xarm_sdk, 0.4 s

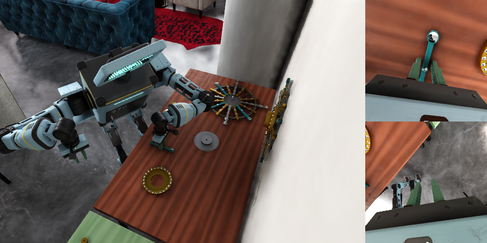R 356 -344 198, 1 0 -100, 0 -100 0, 26. L 390 61 23, 2 0 -100, 52 -86 1, 26. Base. Camera 1120 -301 1120, -55 38 -74, 57 82 0
right.set_servo_cartesian([355.8, -344.4, 197.6, 179.8, -0.3, 0.0])
right.set_gripper_position(200)
left.set_servo_cartesian([390.0, 60.5, 23.2, 179.4, -0.7, 31.2])
left.set_gripper_position(202)
base.move(0.0, 0.0, 0.0)

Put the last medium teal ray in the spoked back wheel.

left.set_servo_cartesian([390.1, 60.3, 11.8, 179.3, -0.7, 31.4])
